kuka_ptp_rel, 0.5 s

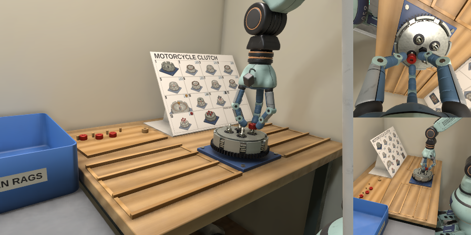R joints 1 -12 136 1 45 -2, 265 -2 95, 0 0 -100, 100 1 0, 28, tips 0 -22 147, 19 11 147, -19 11 147. Torso joints 166. Base. Camera -197 486 258, 85 -47 -24, -48 -88 4

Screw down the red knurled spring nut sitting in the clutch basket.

PTP_REL {A1 -0.08, A2 0.07, A3 -0.07, A4 -0.16, A5 0.05, A6 -64.15}
GRIP(27.7)
